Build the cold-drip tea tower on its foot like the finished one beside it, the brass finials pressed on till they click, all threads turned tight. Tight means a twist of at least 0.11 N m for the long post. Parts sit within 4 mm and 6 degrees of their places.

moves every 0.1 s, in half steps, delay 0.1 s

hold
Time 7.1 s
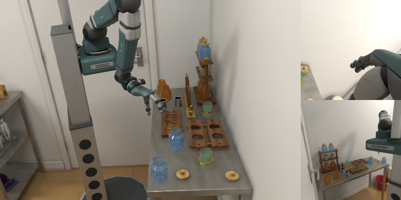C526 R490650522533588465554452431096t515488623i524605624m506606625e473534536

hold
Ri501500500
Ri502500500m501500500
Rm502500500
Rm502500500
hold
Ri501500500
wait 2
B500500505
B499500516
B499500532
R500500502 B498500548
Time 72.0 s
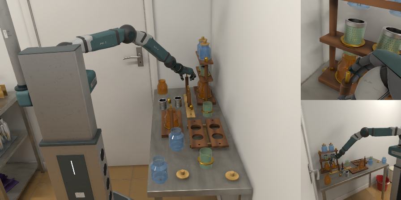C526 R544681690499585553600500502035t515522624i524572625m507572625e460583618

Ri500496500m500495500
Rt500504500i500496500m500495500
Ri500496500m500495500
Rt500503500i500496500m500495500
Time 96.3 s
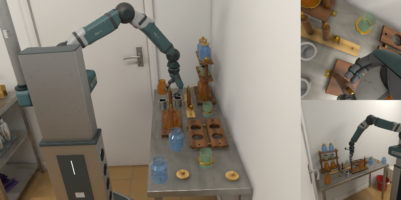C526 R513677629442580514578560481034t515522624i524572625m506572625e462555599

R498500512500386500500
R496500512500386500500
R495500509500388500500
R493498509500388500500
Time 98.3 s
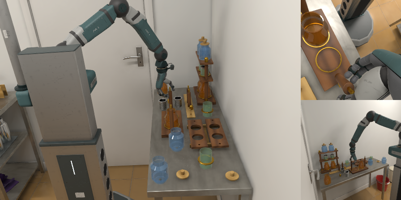C526 R511677629557580518424560476035t515522624i524572625m506572625e455547604

R498500500500500500500t500505500i500495500m500495500
hold
Ri500495500m500495500
Rt500499500i500495500m500500499
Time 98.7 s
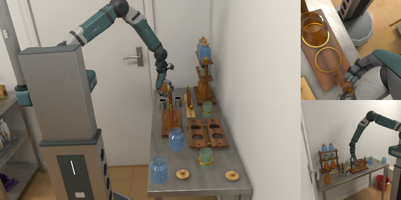C526 R511677629557580518424560476028t515525624i524567625m506569626e455547604

Ri500495500m500500499
R500500500500506500500t501500500i499500500m500499500
R499500504500544500500t501507499i499499499m500496499
R500500510500586500500t501510498i499497499m500495499
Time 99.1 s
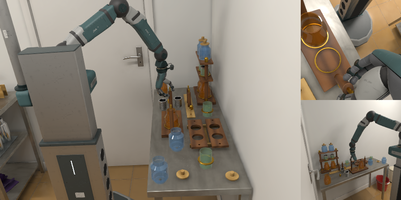C526 R511677629559580510421560486027t515525624i524565625m506569625e455548605

R502500512500604500500t501511498i500496499m500494498
R504500513500606498500t500510498i500495499m500492498
R506500511500608498500t500510497i499495498m500491497
R509502509500608498500t500512497i499494498m499490497
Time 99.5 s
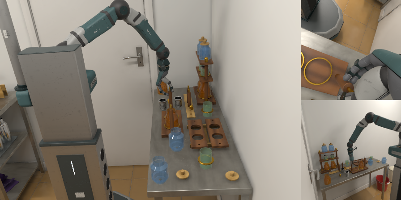C526 R511677629552580470430560539024t516527624i524564625m507570626e456550607

R511502508500608498500m499489496
R512500504500608498500
R514502502500608498500
R514502500500608498500
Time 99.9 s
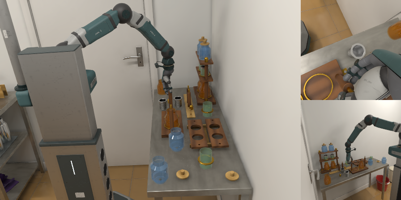C526 R511677630514580441480560577024t516528624i524563625m506570625e458555608

R515500496500608498500
R513500494500606498500
R511502492500606500500
R510502489500608500500
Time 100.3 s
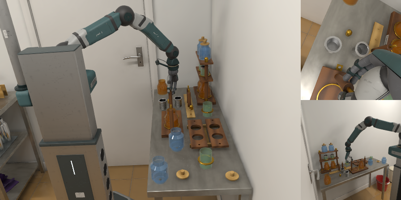C526 R512677630464580452549560564024t516528624i524563625m506569625e461558604

R508502487500608500500
R506500485500608502500
R504500485500608502500
R500502484500608502500
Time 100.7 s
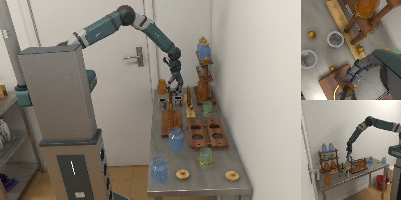C526 R513677630441581494580559509023t516527624i524563624m506569625e462556601

R498502486500608502500
R494502485499608504500
R492502487499608504500
R490502488500608502500
